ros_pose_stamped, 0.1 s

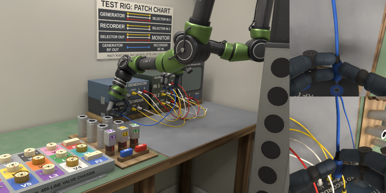R 370 81 178, 8 57 -82, -4 82 57, 4, tips 0 -11 126, 12 10 130, -12 11 130. L 507 236 51, 3 -18 -98, 18 97 -17, 4, tips 0 10 126, 12 -11 130, -12 -11 131. Base. Camera -388 1056 413, 66 -72 -21, -74 -68 3
right_pose: {position: {x: 0.3701, y: 0.0812, z: 0.1782}, orientation: {x: -0.006, y: 0.953, z: 0.300, w: 0.044}}
right_gripper: {position: 0.0040}
right_thumb: {thumb_x: 0.0000, thumb_y: -0.0106, thumb_z: 0.1263}
right_index: {index_x: 0.0115, index_y: 0.0104, index_z: 0.1300}
right_middle: {middle_x: -0.0115, middle_y: 0.0107, middle_z: 0.1305}
left_pose: {position: {x: 0.5067, y: 0.2357, z: 0.0515}, orientation: {x: 0.087, y: 0.992, z: -0.088, w: 0.025}}
left_gripper: {position: 0.0037}
left_thumb: {thumb_x: 0.0000, thumb_y: 0.0098, thumb_z: 0.1263}
left_index: {index_x: 0.0115, index_y: -0.0107, index_z: 0.1299}
left_middle: {middle_x: -0.0115, middle_y: -0.0113, middle_z: 0.1305}
base: {forward: 0.0000, left: 0.0000, turn_left: 0.000}

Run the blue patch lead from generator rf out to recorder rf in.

right_pose: {position: {x: 0.3702, y: 0.0811, z: 0.1782}, orientation: {x: -0.006, y: 0.953, z: 0.300, w: 0.044}}
right_gripper: {position: 0.0000}
right_thumb: {thumb_x: 0.0000, thumb_y: -0.0015, thumb_z: 0.1212}
right_index: {index_x: 0.0115, index_y: 0.0019, index_z: 0.1256}
right_middle: {middle_x: -0.0115, middle_y: 0.0014, middle_z: 0.1254}
left_pose: {position: {x: 0.5185, y: 0.2345, z: 0.0506}, orientation: {x: 0.091, y: 0.992, z: -0.086, w: 0.027}}
left_gripper: {position: 0.0000}
left_thumb: {thumb_x: 0.0000, thumb_y: 0.0003, thumb_z: 0.1207}
left_index: {index_x: 0.0115, index_y: -0.0019, index_z: 0.1248}
left_middle: {middle_x: -0.0115, middle_y: -0.0016, middle_z: 0.1243}
